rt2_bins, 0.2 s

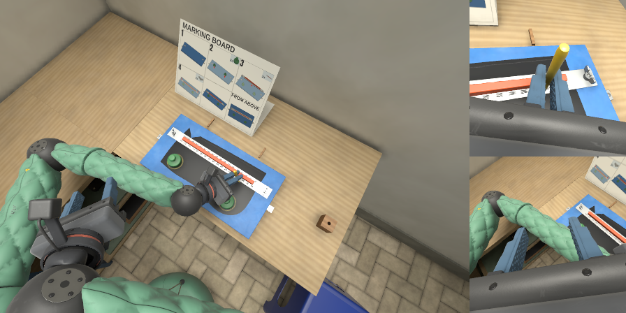R 519 282 421, 32 76 -57, 92 -38 1, 55. L 789 161 95, 84 -19 -51, -21 -98 3, 8. Camera 647 24 820, 24 25 -94, 67 -74 -2

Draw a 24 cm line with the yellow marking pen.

0 128 128 128 128 128 128 127 127 141 128 128 128 128 254
